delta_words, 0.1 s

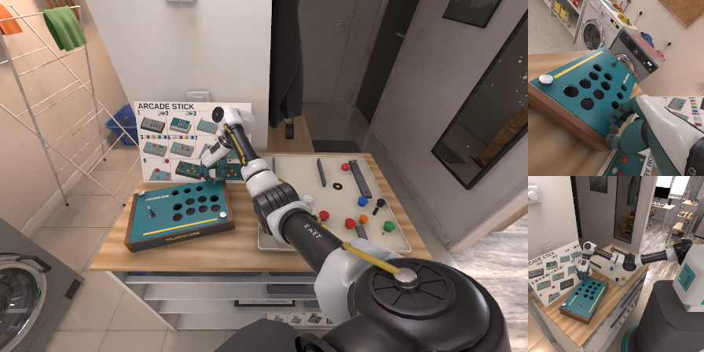R -158 534 548, 1 100 -1, -94 0 -34, 17, tips 15 31 125, 24 62 126, 7 64 125, -10 40 66, -21 39 59. Base. Head -38 42. Camera 611, 1 69 73, 100 -2 0

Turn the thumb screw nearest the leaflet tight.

R right 1 cw 13 close 17t501512496i499495498m499494498r500500497l500500497 B500500500
